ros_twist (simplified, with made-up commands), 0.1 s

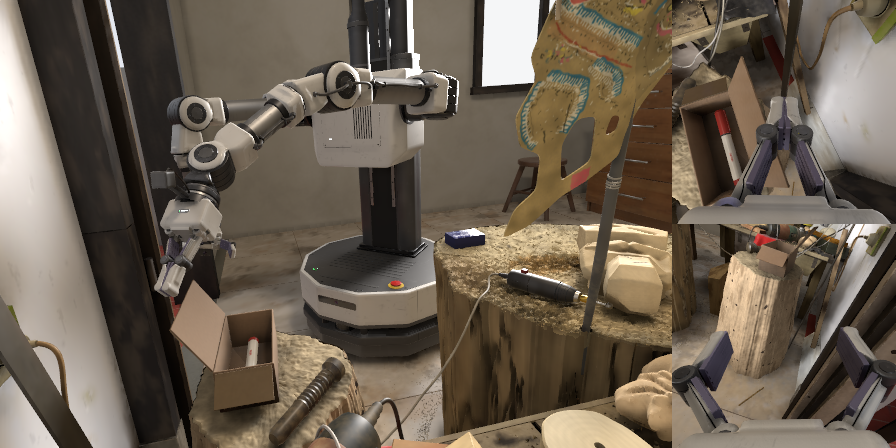R 585 -148 64, 56 83 -9, 81 -51 29, 96. L 867 131 159, 71 27 -65, 35 -94 -1, 0. Camera 1148 625 383, -79 -55 -29, -55 83 -7

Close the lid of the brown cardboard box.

right_twist: {linear: {x: 0.000, y: 0.000, z: 0.000}, angular: {x: 0.00, y: 0.00, z: 0.00}}
right_gripper: {position: 0.096}
left_twist: {linear: {x: -0.046, y: 0.049, z: -0.036}, angular: {x: 0.00, y: 0.00, z: 0.00}}
left_gripper: {position: 0.000}
